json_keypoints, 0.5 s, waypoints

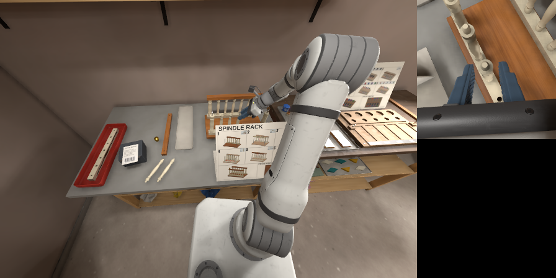R 598 20 174, 15 59 -79, 97 -24 0, 30. Base. Camera -1 156 706, 62 5 -79, 8 -100 0
{"arm": {"points": [580.0, -50.5, 269.6, 573.2, 26.1, 174.1, 621.9, 14.3, 174.3]}, "base": [0.0, 0.0, 0.000]}

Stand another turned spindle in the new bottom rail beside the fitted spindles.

{"arm": {"points": [576.0, -41.2, 336.9, 569.3, 34.7, 240.8, 618.1, 22.9, 241.2]}, "base": [0.1, 0.0, 0.001]}
